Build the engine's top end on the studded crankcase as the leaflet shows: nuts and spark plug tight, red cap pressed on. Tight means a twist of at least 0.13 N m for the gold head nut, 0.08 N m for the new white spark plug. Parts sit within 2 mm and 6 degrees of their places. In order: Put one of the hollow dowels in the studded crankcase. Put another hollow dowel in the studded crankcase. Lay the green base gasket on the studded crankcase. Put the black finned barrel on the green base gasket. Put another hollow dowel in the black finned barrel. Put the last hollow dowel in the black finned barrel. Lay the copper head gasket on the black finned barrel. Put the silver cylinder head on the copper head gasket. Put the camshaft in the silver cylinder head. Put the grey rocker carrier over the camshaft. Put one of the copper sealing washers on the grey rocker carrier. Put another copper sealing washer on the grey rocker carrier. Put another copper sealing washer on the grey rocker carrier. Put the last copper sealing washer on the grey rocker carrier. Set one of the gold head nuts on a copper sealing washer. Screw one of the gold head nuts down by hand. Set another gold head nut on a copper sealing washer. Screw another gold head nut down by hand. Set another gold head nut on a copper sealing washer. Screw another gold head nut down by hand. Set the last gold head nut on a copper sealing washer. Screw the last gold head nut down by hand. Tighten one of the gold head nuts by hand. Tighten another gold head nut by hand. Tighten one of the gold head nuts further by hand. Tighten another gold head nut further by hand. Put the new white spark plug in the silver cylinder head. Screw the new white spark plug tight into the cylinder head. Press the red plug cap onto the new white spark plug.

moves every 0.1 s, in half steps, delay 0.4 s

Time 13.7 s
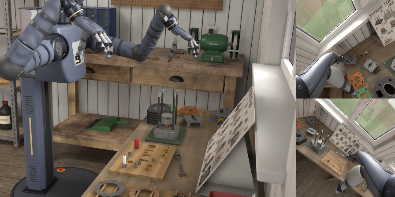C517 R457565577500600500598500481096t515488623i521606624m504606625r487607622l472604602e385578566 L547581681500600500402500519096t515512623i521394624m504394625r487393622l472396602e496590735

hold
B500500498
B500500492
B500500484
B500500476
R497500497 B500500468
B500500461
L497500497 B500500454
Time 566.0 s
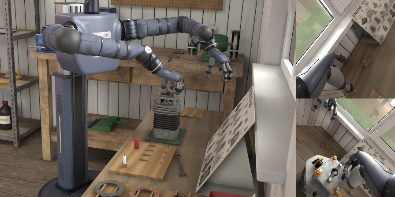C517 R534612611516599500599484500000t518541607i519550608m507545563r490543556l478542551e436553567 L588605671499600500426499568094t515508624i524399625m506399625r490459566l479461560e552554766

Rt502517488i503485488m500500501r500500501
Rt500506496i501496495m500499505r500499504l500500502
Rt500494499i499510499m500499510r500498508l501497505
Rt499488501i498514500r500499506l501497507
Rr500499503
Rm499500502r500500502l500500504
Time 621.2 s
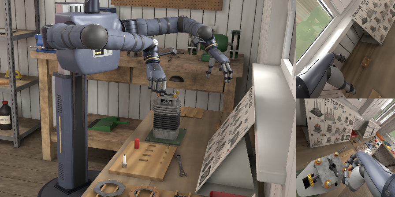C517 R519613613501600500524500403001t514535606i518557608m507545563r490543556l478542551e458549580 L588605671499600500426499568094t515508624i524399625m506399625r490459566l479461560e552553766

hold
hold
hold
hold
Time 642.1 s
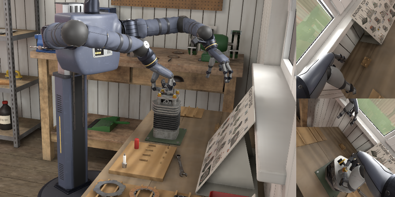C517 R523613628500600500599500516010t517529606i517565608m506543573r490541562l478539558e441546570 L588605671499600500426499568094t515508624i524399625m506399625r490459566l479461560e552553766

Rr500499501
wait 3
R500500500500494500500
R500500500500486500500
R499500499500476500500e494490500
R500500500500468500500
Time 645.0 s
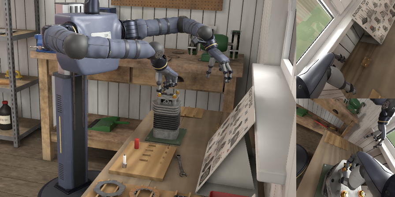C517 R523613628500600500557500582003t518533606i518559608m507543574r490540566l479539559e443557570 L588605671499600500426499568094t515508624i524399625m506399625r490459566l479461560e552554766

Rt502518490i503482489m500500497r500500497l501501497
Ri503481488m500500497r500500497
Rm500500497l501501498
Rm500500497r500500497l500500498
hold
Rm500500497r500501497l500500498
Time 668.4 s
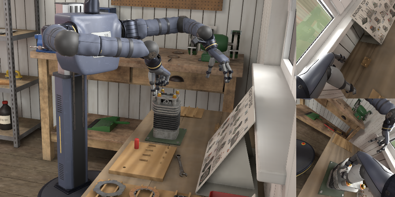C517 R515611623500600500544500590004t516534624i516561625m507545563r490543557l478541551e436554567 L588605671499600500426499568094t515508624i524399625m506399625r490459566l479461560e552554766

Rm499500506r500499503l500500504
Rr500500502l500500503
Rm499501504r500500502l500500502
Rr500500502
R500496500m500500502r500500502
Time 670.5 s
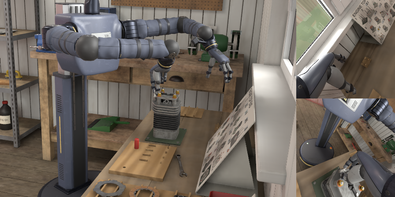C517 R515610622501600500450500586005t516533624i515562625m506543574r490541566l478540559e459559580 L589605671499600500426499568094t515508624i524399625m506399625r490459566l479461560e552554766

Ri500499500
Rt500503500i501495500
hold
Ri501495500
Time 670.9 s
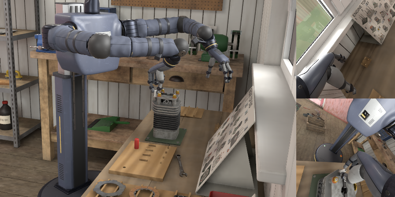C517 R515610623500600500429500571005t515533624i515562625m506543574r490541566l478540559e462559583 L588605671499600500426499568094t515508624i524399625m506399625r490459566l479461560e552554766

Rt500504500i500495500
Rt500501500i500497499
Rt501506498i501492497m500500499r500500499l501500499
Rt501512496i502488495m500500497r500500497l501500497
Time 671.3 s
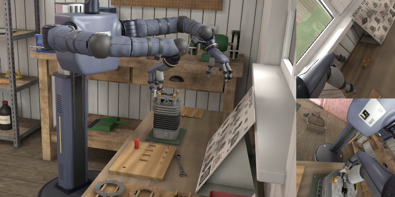C517 R515610622500600500429500571001t515535624i516558626m506543574r490541566l478540559e462559583 L588605671499600500426499568094t515508624i524399625m506399625r490459566l479461560e552554766

Rt501513495i502487495
Rt501514496i502486495m500500497r500500497
Rt501513496m500500497r500500497l501500498
Rm500500497l501501498
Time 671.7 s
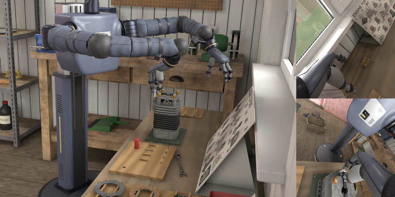C517 R515610623500600500429500571000t515536624i516556625m506544573r490541565l479540559e462559583 L588605671499600500426499568094t515508624i524399625m506399625r490459566l479461560e552554766

Rm500500497r500500497l500500498
R500500500500528500500m500500497l500500498
R500500500500570500500m500500497r500501497l500500498e454498461
R499502499501594499500
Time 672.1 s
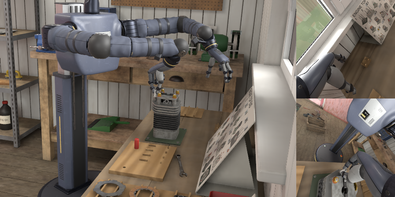C517 R515610623500600500429500571000t515536624i516556625m506544569r490540561l479540555e462559583 L588605671499600500426499568094t515508624i524399625m506399625r490459566l479461560e552554766

R500500497501602499500m500500497l500501498
R501500499501604499500r499501498e415486451
R501502499500604500500
R501502499500598500500m500501499r499501499l500501499
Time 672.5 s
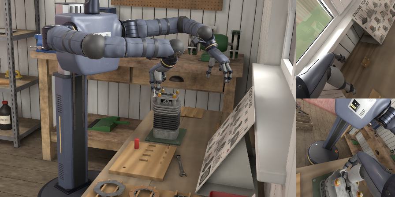C517 R515610623500600499467501594000t514536624i516556625m506544566r490541558l479540553e453559576 L588605671499600500426499568094t515508624i524399625m506399625r490459566l479461560e552554766

R500500497501590499500e441448482
R500500497500582497500
R500500497499572499500e476428505
R500500497500564500500
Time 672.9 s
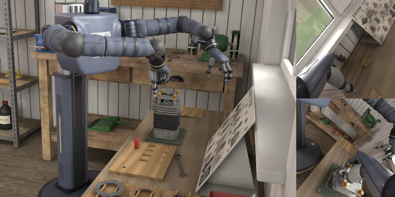C517 R515610623499600499542501591000t514537624i516556625m506544564r490542556l478541551e437554567 L588605671499600500426499568094t515508624i524399625m506399625r490459566l479461560e552554766

R500502497500560500500
R498502496499560499500e502478507
R498502496499564499500e504518496
R498502496500566500500
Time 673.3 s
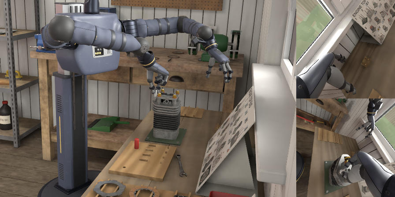C517 R515610623499600500584500554000t514537624i516556626m506545563r490542556l478542551e431539568 L588605671499600500426499568094t515508624i524399625m506399625r490459566l479461560e552554766

R498500496499574501500t504512496r500501500
R498502496499588501500
R498502496497598500500
R497500497497602500500e585492547
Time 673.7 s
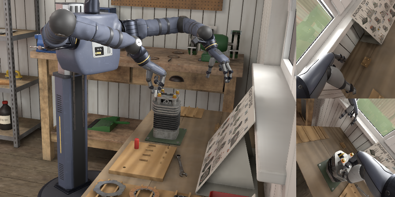C517 R515610623500600501600500509000t514537624i516557626m506545563r490542556l478542551e433538568 L588605671499600500426499568094t515508624i524399625m506399625r490459566l479461560e552554766

R499500499499604501500
R499500499499604501500e584496562
R499500499499604501500
R499500499499602501500t500513495e564512555
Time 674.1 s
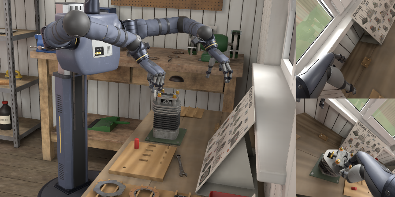C517 R515610623500600501581500442000t516537624i516557626m506545563r490543556l478542551e447538575 L589605671499600500426499568094t515508624i524399625m506399625r490459566l479461560e552553766

R497500500499602501500e552496555
R496500499500602500500e543470563
R497500500500582500500e528470550
R497500500500542500500
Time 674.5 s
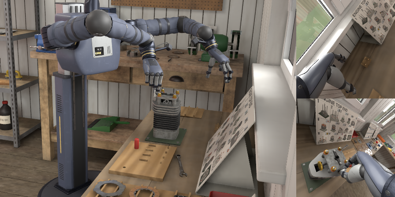C517 R515610622500600500515500401000t516536624i516556625m506545563r490543556l478542551e463539588 L589605671499600500426499568094t515508624i524399625m506399625r490459566l479461560e552554766

R497500500
hold
hold
Rt500508498i501493498
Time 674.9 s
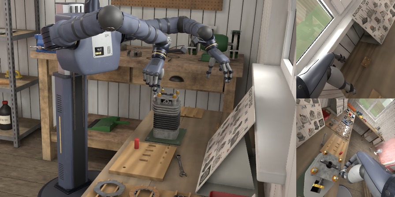C517 R515610622500600500458500409000t516536624i516556625m506545563r490543556l478542551e469535597 L589605671499600500426499568094t515508624i524399625m506399625r490459566l479461560e552554766

Rt500501500i500499500
Rt500499500i500501500
Rt500497500i500502500
Rt500497500i500503500
hold
Rt500499500
Ri499503500m500500503r500500503l500499501
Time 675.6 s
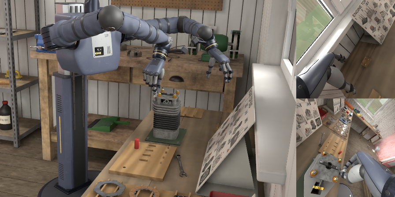C517 R515610622500600500458500409002t516534624i516557626m506545563r490543556l478542551e470535597 L588605671499600500426499568094t515508624i524399625m506399625r490459566l479461560e552554766

Rm500499507r500500504l501498505
Rm500499504r500499503l500499504
Rm500499506r500498506l500499503
Rt499500500m500500505r500499504l501498503
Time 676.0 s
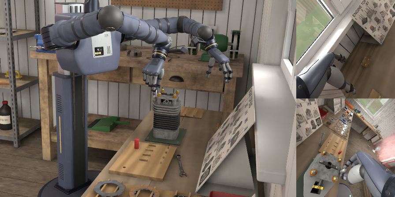C517 R515610623500600500458500409006t516532624i516560626m506545564r490543557l478542551e469535597 L588605671499600500426499568094t515508624i524399625m506399625r490459566l479461560e552554766

R500498500500480500500m500500505l501498503
R500500500500440500500r500500502
R499500499500408500500l500500502e466474472
R499498499500398500500
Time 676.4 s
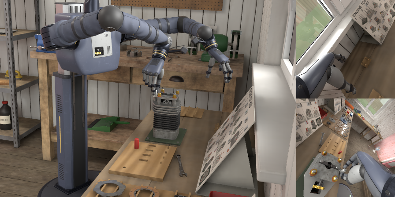C517 R515610623500600500458500409006t516532624i515562626m507543571r490541563l478539556e469535597 L588605671499600500426499568094t515508624i524399625m506399625r490459566l479461560e552554766

R497498500500398500500r500499501
R499500501500398500500l500501501e436486448
R500500500501398499500r500499501
R500500500501398499500i500501500e419502441
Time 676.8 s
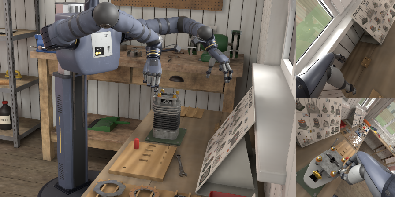C517 R515610622500600500518500402006t515532624i515562626m507544574r490541565l479538559e463530591 L588605671499600500426499568094t515508624i524399625m506399625r490459566l479461560e552553766

R500502500500398500500
R500502500500400500500e424512453
R500502500503408500500i499503500
R501500501503424500500e460488488
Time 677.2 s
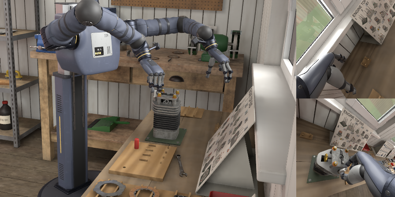C517 R515610623500600500582500443005t515532624i516560625m507544574r490540566l478539560e447529579 L588605671499600500426499568094t515508624i524399625m506399625r490459566l479461560e552554766

R500500500500438500500i499503500
R501500501500442500500
R503500500501444499500e488526484
R503500497501446499500i499502501e489566471
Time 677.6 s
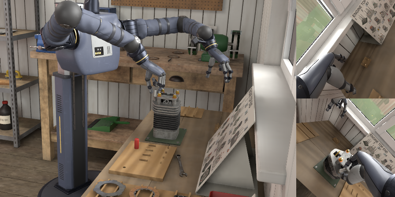C517 R515610622499600500600501508006t515532624i515561625m507544574r490540566l478539560e434529572 L588605671499600500426499568094t515508624i524399625m506399625r490459566l479461560e552554766

R500500497500446500500e493586469
R499502499500444500500
R500502500500434500500i500501501
R500500503500422500500
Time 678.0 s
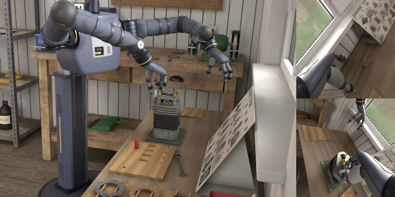C517 R515610623500600500587500549006t515532624i515562625m507544574r490540566l478539560e431535569 L588605671499600500426499568094t515508624i524399625m506399625r490459566l479461560e552553766

R499500501500414500500i500498499e544550510
R500502500500404500500i500498499
R500500500500398500500e578530536
R501500501500396500500
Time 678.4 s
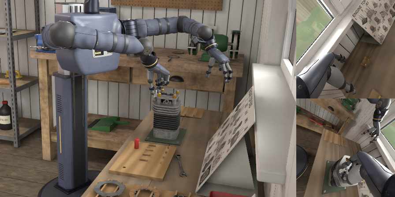C517 R515610623500600500553500585007t515532624i515564626m507544574r490540566l478539560e434551566 L588605671499600500426499568094t515508624i524399625m506399625r490459566l479461560e552553766

R501500501499396499500e582506552
R500502500497396500500
R501500499497416500500e562492551
R501500499497458500500
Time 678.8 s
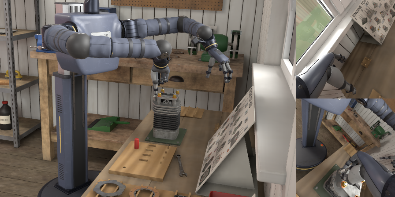C517 R515610622500600501480499598006t515532624i515562625m507544574r490540566l478539560e450558573 L588605671499600500426499568094t515508624i524399625m506399625r490459566l479461560e552553766

R501500499t499498501
hold
Rt499498501
Rt500504500i501495500
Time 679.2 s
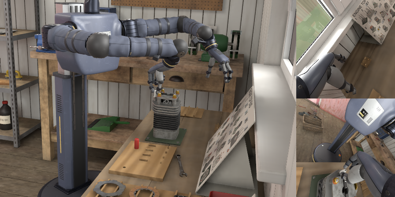C517 R515610623500600501429499571005t515533624i515562625m507544574r490540566l478539560e462557583 L589605671499600500426499568094t515508624i524399625m506399625r490459566l479461560e552553766

Rt500505500
Rt500505500i501495500
Rt500499500i500495500
Rt500505498i500495498
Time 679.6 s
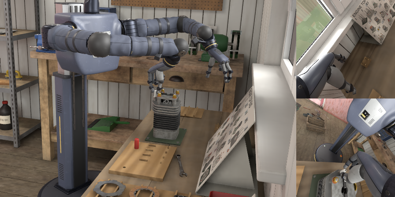C517 R515610623500600500429500571004t515534624i515561626m507544574r490540566l478539560e462557583 L588605671499600500426499568094t515508624i524399625m506399625r490459566l479461560e552553766

Rt501510496i501490496m500500497r500500497l501500498
Rt502516494i503487494
Ri502487495m500500497r500500497l501501497
R500500500500520500500t501514495m500500497r500500497l501501497
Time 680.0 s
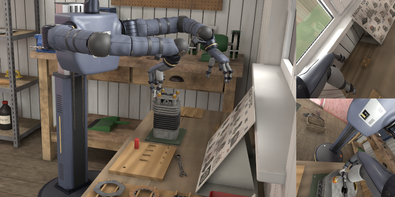C517 R515610623500600500429500571000t515535625i516557626m507544574r490540566l478539560e462557583 L588605671499600500426499568094t515508624i524399625m506399625r490459566l479461560e552553766

R499500501500560500500m500500497r500500497
R499500499500592500500m500500497r500500497l500500498e434500448
R499500499501602499500m500500497r500500497l500500498
R500500500501602499500e418488450
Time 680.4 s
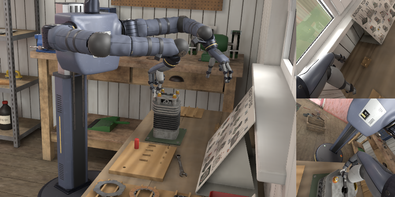C517 R515610622500600500434500575000t515537624i516557625m507544570r490540563l479540556e461557582 L589605671499600500426499568094t515508624i524399625m506399625r490459566l479461560e552553766

R500500500500604500500t503513496m500500497r500501497l500501498
R501500499500600500500e428462470
R501500499501590499500m500500497l500501498e441446482
R500500497500584497500e456430495
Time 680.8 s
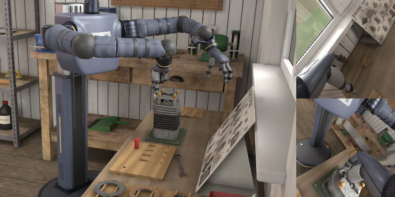C517 R515610623500600500502500600000t514537624i516557625m507544567r490540559l479540554e445556571 L588605671499600500426499568094t515508624i524399625m506399625r490459566l479461560e552553766

R500500497500572497500m500501498r500501499l500501499
R500500497500560500500
R500500497500556500500e501428523
R500502497500554500500r499502499e504448520
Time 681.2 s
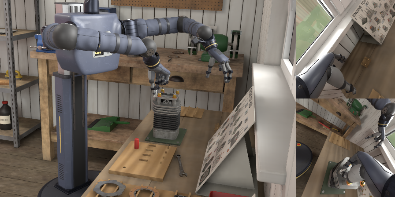C517 R515610623500600500567500575000t514537624i516557625m507544564r490541557l478541552e433545567 L588605671499600500426499568094t515508624i524399625m506399625r490459566l479461560e552553766

R499502499499558501500e504494504
R499500499499562501500e508534491
R500500497500564500500e516552488
R500500497500576500500
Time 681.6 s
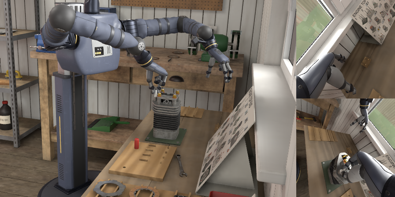C517 R515610623500600500592500539000t515538624i516557625m507545563r490542556l478542551e432532570 L588605671499600500426499568094t515508624i524399625m506399625r490459566l479461560e552554766

R500502497500590500500
R500502497497600500500
R500500497499604501500e586492551
R500500497499604501500
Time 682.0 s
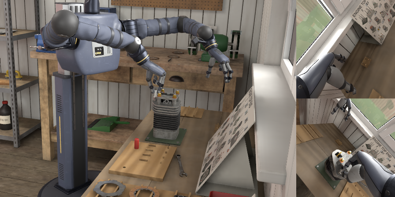C517 R515610623500600501599500489000t515538624i516557625m507545563r489543556l478542551e436539569 L588605671499600500426499568094t515508624i524399625m506399625r490459566l479461560e552553766

R497500497499602501500e578496560
R497500497499602501500e571492564
R497500497499604501500
R496500499499604501500e550488558
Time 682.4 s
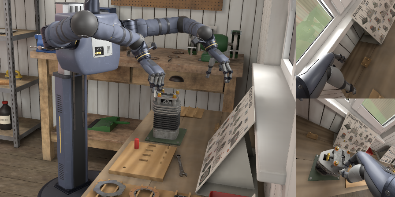C517 R515610623500600501563501422000t515537624i516557625m507545563r489543556l478542551e453539579 L589605671499600500426499568094t515508624i524399625m506399625r490459566l479461560e552554766

R496500499499600501500e540466563
R497500500499570499500e524470545
R497500500500530500500
hold
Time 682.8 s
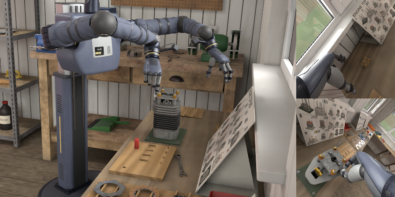C517 R515610623500600501489501401000t516537624i516557625m507545563r489543556l478542551e466538592 L589605671499600500426499568094t515508624i524399625m506399625r490459566l479461560e552554766

hold
R497500500500500500500
hold
hold
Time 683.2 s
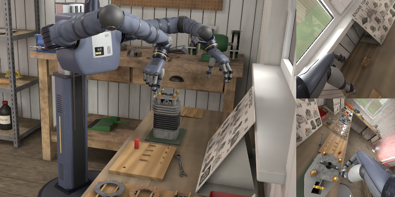C517 R515610623500600500457500410000t516537624i516556625m507545563r489543556l478542551e470534598 L589605671499600500426499568094t515508624i524399625m506399625r490459566l479461560e552554766

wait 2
Rt500507498i501494498
Rt500499500i500499500
Rt500498500i500501500
Rt500497500i500503500
R500500500t500498500i500503500
hold
Rt500499500m500500502r500499502l500499501
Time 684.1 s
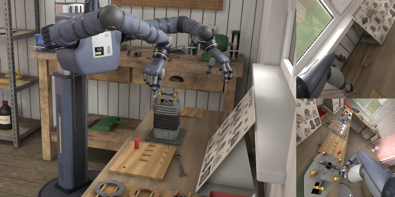C517 R515610623500600500456499410001t516535625i516557625m507545563r489543556l478542551e470534598 L589605671499600500426499568094t515508624i524399625m506399625r490459566l479461560e552554766

Ri499501500m500497504r501497503l501498505
Rm500499505r500499505l500499503
Rm500498505r500499503l501498505
R500500500500474500500t499499500i500501500m499500507r500501505l501499504
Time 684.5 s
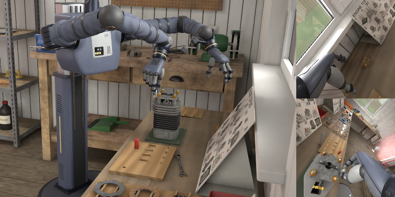C517 R515610623500600500457500410005t516533625i516560625m507545563r490543556l478542551e470534598 L588605671499600500426499568094t515508624i524399625m506399625r490459566l479461560e552554766

R499500499500432500500r500499505
R499500499501406499500m499501504r500499505
R497498500501398499500r500500502l500500501e451470461
R497498500500398500500m500501502r500500501l500500501
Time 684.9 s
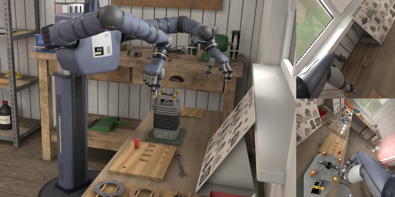C517 R515610623500600500465500406005t516532624i515561626m507543569r490541561l478539557e469534598 L589605671499600500426499568094t515508624i524399625m506399625r490459566l479461560e552554766

R500500500500398500500m500500501
R500500500500398500500e427498440
R500500500501396499500
R500502500501398499500e418510445
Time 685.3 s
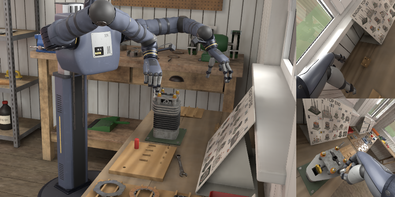C517 R515610622500600500538500408006t515532624i516562626m506544574r490540566l479539559e459528589 L588605671499600500426499568094t515508624i524399625m506399625r490459566l479461560e552554766

R500502500500402500500
R501500501500410500500i499503501
R501502501501426501500e463488488
R500502500501440501500i499503501
